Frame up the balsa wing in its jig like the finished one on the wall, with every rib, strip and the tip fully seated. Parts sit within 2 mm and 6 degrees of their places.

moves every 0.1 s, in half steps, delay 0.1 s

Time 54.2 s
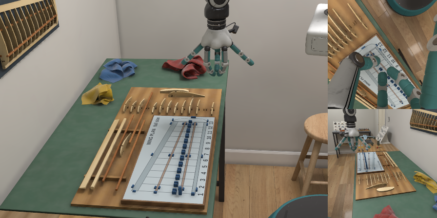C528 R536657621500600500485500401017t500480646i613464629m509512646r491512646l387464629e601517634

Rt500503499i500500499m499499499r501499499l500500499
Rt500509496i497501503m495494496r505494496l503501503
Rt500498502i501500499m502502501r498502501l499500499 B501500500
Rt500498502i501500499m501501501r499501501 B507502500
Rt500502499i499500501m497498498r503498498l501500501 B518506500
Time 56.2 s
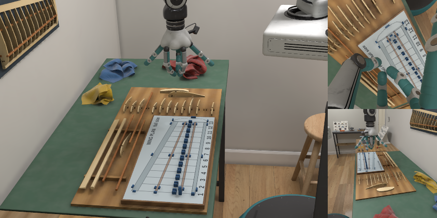C528 R503657623500600500486500401015t500484646i611464630m509512647r491512647l389464631e568517636

hold
R502504502
R502516502e498518500
R502530502e502534500
R504542500e500544500
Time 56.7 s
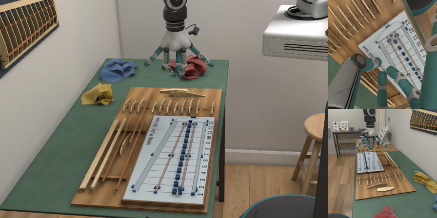C528 R503660623500600500486500401015t500484646i611464630m509512647r491512647l389464631e568520636

R502550500e492548498
R502548502e494546498
R502542502e498544500
R504538502e502542500
R504538500e500542500
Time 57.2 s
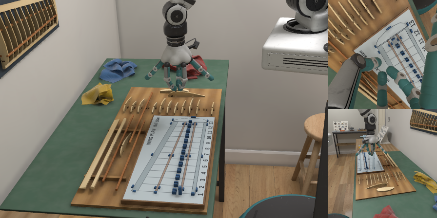C528 R503671623500600500486500401015t500484646i611464630m509512647r491512647l389464631e567530635

R502538500e500542500
R502540502e498542500
R502540502e500542500
R502530502e506538500
R502514500e508526502
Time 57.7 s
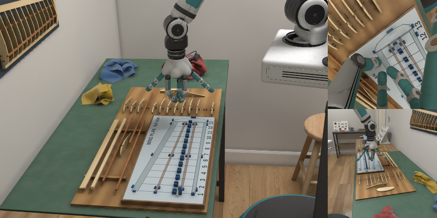C528 R503684623500600500486500401015t500484646i611464630m509512647r491512647l389464631e568543636

hold
hold
R502500502
hold
Ri501500499m499500500r501500500
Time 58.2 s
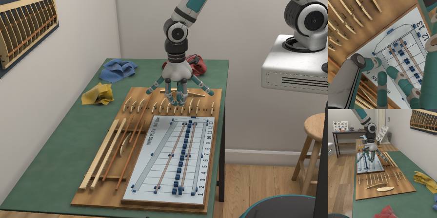C528 R503684623500600500486500401015t500484646i611464630m509512647r491512647l389464631e568544636

R502500492500510500500m499499499r501499499
R499502476500526500500t500504498i500501500m497496498r503496498l500500499
R494502464500536500500t500501501i502499498m500499500r500499500l498500498
R494502462500538500500t500501499i502499498m499499499r501499499l498500498
R494502464500538500500t500499501i504498496m501502501r499502501
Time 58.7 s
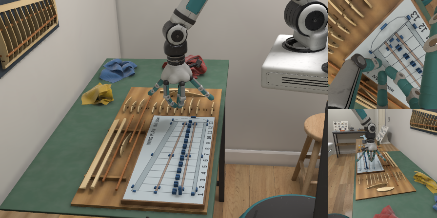C528 R502685617500600500466500406011t500486646i610464632m508510646r492510646l391464633e567546633

R494502464500538500500i503499497
R494500464500538500500
R494500464498538500500
R494502464498538502500
R494502464500538500500
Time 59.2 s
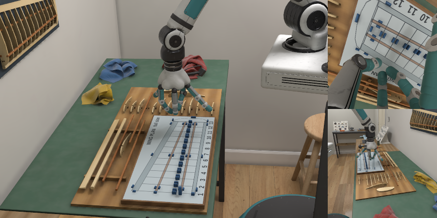C528 R499686607500600500436500424014t500485646i612464630m509512647r491512647l391465633e565548628

R494502462500538500500
R494502462500536500500
R496502464500536500500
R494500464498538500500
R494500464498538502500
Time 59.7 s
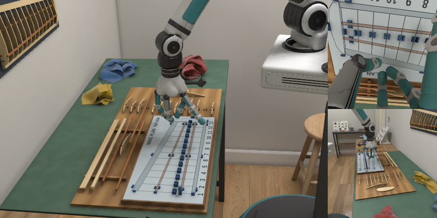C528 R498687597500600500413501450014t500485646i612464630m509512647r491512647l391465633e562551623

R494502464500538502500
R494502464500538500500
R494502464500538500500
R494502464500538500500
R494502464498538500500
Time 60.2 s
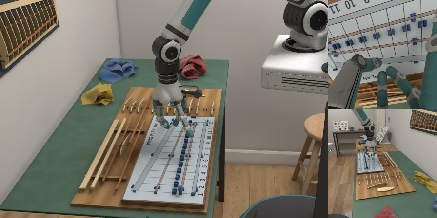C528 R495688587500600501401500484014t500485646i612464630m509512647r491512647l391465633e560554618

R494500462498538500500
R494502464500538500500
R497500474500528502500
hold
R502498500
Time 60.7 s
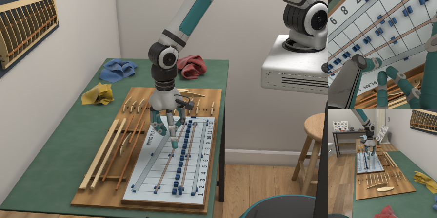C528 R493689579500600500401500515014t500485646i612464630m509512647r491512647l391465633e559556615

hold
hold
R498492498
R490482496
R473480489
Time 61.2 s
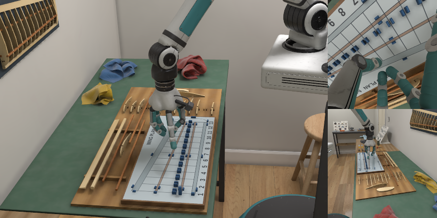C528 R493688578500600500401500514014t500485646i612464630m509512647r491512647l391465633e559556615

R451484478
R432494469
R420500466
R416504464
R414506464
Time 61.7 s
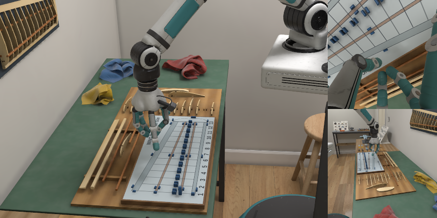C528 R476686571500600500401500515014t500485646i612464630m509512647r491512647l391465633e550568610

R416508462
R416510462
R424516466
R435524473
R449528478
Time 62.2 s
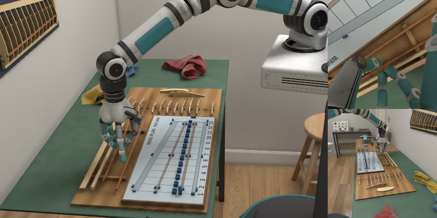C528 R456689562501600500401500514014t500485646i612464630m509512647r491512647l391465633e540588606

R473534487
R494534496
R502520500
hold
R502498502500502500500
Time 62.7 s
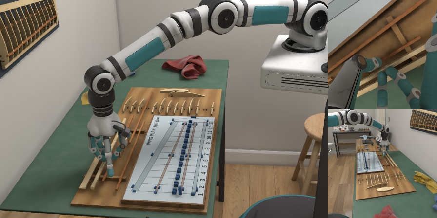C528 R448698559500600500401500514014t500485646i612464630m509512647r491512647l391465633e535605604

hold
R504498502
R504498502
R506506500498496500500
R508512500498494500500
